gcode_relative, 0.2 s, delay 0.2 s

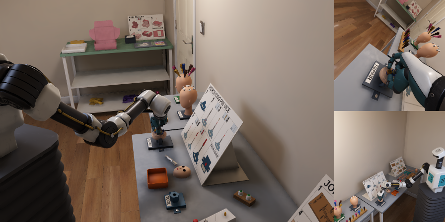R 621 -229 63, 4 3 -100, 81 58 5, 5, tips 12 33 106, 24 62 108, 6 45 69, -10 41 62, -21 40 57. Base. Camera -492 -878 778, 80 42 -42, 45 -89 -4

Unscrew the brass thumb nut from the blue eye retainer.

G91 G1 X0.0 Y0.0 Z0.0 A0.0 B0.0 C0.0 S0.0
M100 (thumb) -0.1 6.4 -1.0
M100 (index) 2.0 -7.0 -2.1
